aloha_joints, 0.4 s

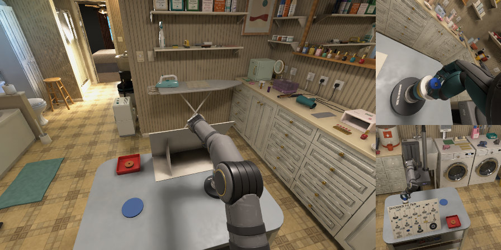R joints 10 42 14 61 -40 99 123, 526 -116 1020, 0 0 -100, -50 -87 0, 26, tips 12 19 105, 18 57 105, 3 58 105. Torso joints 542. Base. Camera 28 139 1538, 84 -19 -51, -22 -98 0
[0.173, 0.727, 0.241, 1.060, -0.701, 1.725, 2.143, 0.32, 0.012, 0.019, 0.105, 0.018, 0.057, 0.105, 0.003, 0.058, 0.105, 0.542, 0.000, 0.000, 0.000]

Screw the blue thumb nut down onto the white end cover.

[0.159, 0.777, 0.223, 0.977, -0.671, 1.798, 2.206, 0.28, 0.014, 0.020, 0.104, 0.018, 0.057, 0.105, 0.003, 0.057, 0.106, 0.542, 0.000, 0.000, 0.000]
